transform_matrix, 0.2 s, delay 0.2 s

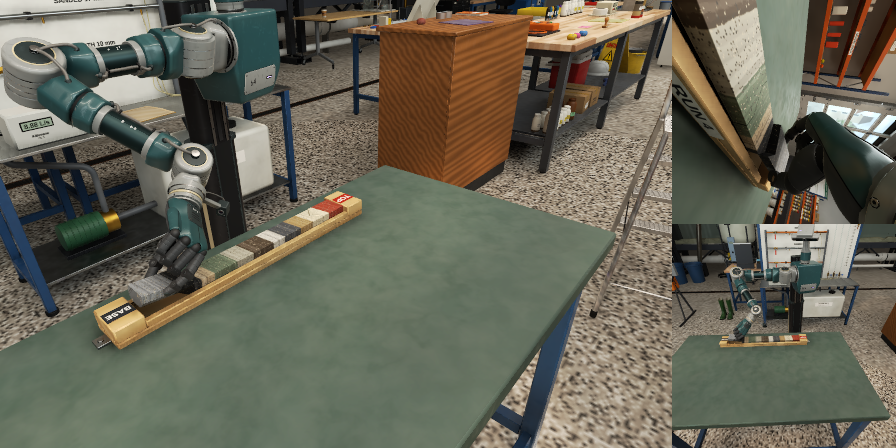R 328 -594 58, -22 -77 -60, 96 -27 -1, 30, tips 16 15 124, 16 75 125, 6 45 63, -10 43 56, -22 42 51. Base. Camera 890 -988 504, -43 76 -49, 88 48 -3
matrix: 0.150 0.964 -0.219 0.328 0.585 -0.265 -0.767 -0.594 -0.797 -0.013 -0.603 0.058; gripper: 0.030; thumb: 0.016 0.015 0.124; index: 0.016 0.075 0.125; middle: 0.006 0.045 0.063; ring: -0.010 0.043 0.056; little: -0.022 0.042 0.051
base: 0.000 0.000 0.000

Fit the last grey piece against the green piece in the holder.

matrix: 0.173 0.965 -0.199 0.327 0.661 -0.263 -0.702 -0.597 -0.730 -0.011 -0.683 0.050; gripper: 0.014; thumb: 0.016 0.031 0.122; index: 0.017 0.061 0.122; ring: -0.011 0.043 0.056
